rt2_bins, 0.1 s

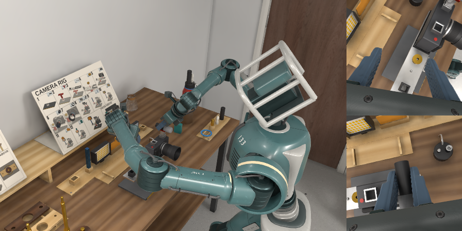R 488 -206 217, 58 -11 -80, -25 -97 -4, 20. L 562 -27 252, 2 -61 -80, -100 -2 -1, 66. Base. Camera 90 1077 1120, 22 -82 -53, -96 -29 5

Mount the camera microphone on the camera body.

0 128 128 125 128 128 128 255 128 128 128 128 128 128 103 128 128 128
